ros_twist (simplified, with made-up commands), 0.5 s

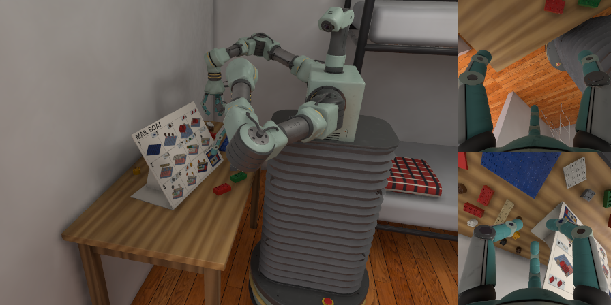R 504 -176 204, -1 0 -100, -2 100 0, 45, tips 0 -31 146, 26 16 146, -26 16 146. L 300 287 257, 0 0 -100, 0 -100 0, 142, tips 0 82 147, 71 -41 147, -71 -41 147. Base. Camera 131 1223 714, 19 -88 -44, -98 -22 2

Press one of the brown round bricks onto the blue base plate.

right_twist: {linear: {x: 0.132, y: -0.028, z: -0.150}, angular: {x: 0.00, y: 0.00, z: 0.02}}
right_gripper: {position: 0.045}
right_thumb: {thumb_x: 0.000, thumb_y: 0.000, thumb_z: 0.000}
right_index: {index_x: 0.000, index_y: 0.000, index_z: 0.000}
right_middle: {middle_x: 0.000, middle_y: 0.000, middle_z: 0.000}
left_twist: {linear: {x: 0.000, y: 0.000, z: 0.000}, angular: {x: 0.00, y: 0.00, z: 0.00}}
left_gripper: {position: 0.142}
left_thumb: {thumb_x: 0.000, thumb_y: 0.000, thumb_z: 0.000}
left_index: {index_x: 0.000, index_y: 0.000, index_z: 0.000}
left_middle: {middle_x: 0.000, middle_y: 0.000, middle_z: 0.000}
cmd_vel: {linear: {x: 0.000, y: 0.000}, angular: {z: 0.000}}
